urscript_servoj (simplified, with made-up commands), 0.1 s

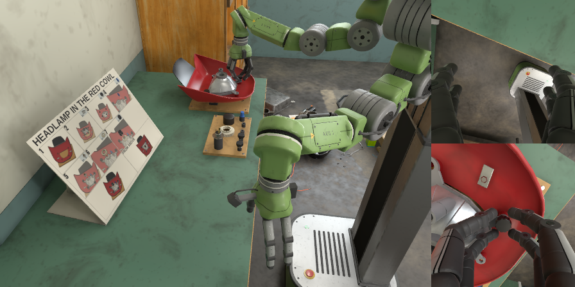R joints 22 1 59 44 134 129 -95, 519 -371 59, 0 0 -100, -89 -45 0, 14, tips 18 -15 147, 18 15 146, -18 15 146, -18 -15 147. L joints 48 -18 85 43 55 -142 118, 362 506 126, 0 0 -100, 36 -93 0, 126, tips 18 74 147, 18 -74 147, -18 -74 147, -18 74 147. Torso joints 776. Base. Camera 386 979 730, 14 -78 -61, -99 -17 -2
right: servoj([0.3789, 0.0101, 1.0260, 0.7639, 2.3305, 2.2581, -1.6593])
right: rq_move(227)
right: set_thumb([0.018, -0.015, 0.147])
right: set_index([0.018, 0.015, 0.146])
right: set_middle([-0.018, 0.015, 0.146])
right: set_ring([-0.018, -0.015, 0.147])
left: servoj([0.8348, -0.3153, 1.4840, 0.7513, 0.9662, -2.4732, 2.0645])
left: rq_move(0)
left: set_thumb([0.018, 0.074, 0.147])
left: set_index([0.018, -0.074, 0.147])
left: set_middle([-0.018, -0.074, 0.147])
left: set_ring([-0.018, 0.074, 0.147])
set_torso([0.776])
set_base([0.000, 0.000, 0.0000])

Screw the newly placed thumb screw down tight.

right: servoj([0.3779, -0.0167, 1.1003, 0.6920, 2.3601, 2.2107, -2.1729])
right: set_thumb([0.018, -0.015, 0.146])
right: set_index([0.018, 0.014, 0.147])
right: set_middle([-0.018, 0.016, 0.147])
set_base([0.000, 0.000, 0.0001])
